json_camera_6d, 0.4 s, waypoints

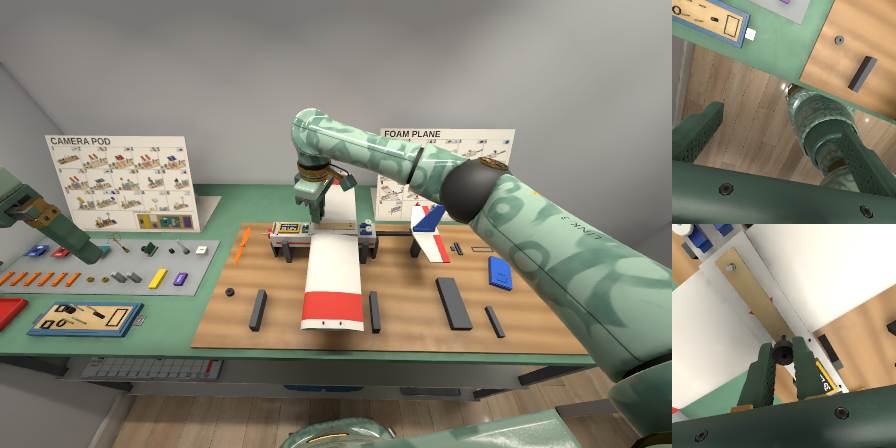R -45 -22 566, 0 70 72, -36 67 -65, 18. L -379 44 284, 0 69 72, 99 -10 10, 110. Base. Head -8 46. Camera 565, 0 -69 -72
{"right": {"position": [-0.045, -0.022, 0.566], "rotation": [0.932, 0.261, -0.251, -0.363, 0.668, -0.650], "gripper": 0.018}, "left": {"position": [-0.379, 0.044, 0.284], "rotation": [-0.142, -0.715, 0.685, 0.990, -0.105, 0.095], "gripper": 0.110}, "base": [0.000, 0.000, 0.000], "head": [-0.138, 0.805]}

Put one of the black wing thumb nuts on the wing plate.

{"right": {"position": [-0.045, -0.011, 0.579], "rotation": [0.932, 0.260, -0.253, -0.362, 0.671, -0.647], "gripper": 0.000}, "left": {"position": [-0.379, 0.044, 0.284], "rotation": [-0.142, -0.715, 0.685, 0.990, -0.105, 0.096], "gripper": 0.110}, "base": [0.000, 0.000, 0.000], "head": [-0.138, 0.806]}
